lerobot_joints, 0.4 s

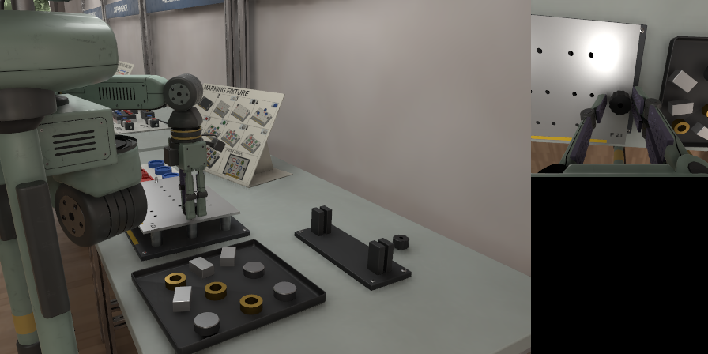R joints -106 110 60 144 55 90 -37, 446 103 944, 0 0 -100, -10 -99 0, 41. Torso joints 614. Base. Camera 9 -705 1305, 59 74 -31, 78 -63 0
{"j1.pos": -105.9, "j2.pos": 109.7, "j3.pos": 60.5, "j4.pos": 143.9, "j5.pos": 54.9, "j6.pos": 89.9, "j7.pos": -37.2, "grip.pos": 34, "t1.pos": 613.5, "forward.pos": 0.0, "left.pos": 0.0, "turn_left.pos": 0.0}

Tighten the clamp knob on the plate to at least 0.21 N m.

{"j1.pos": -106.0, "j2.pos": 109.7, "j3.pos": 60.5, "j4.pos": 144.0, "j5.pos": 55.1, "j6.pos": 89.8, "j7.pos": -88.2, "grip.pos": 34, "t1.pos": 614.6, "forward.pos": -0.2, "left.pos": 0.1, "turn_left.pos": 0.0}
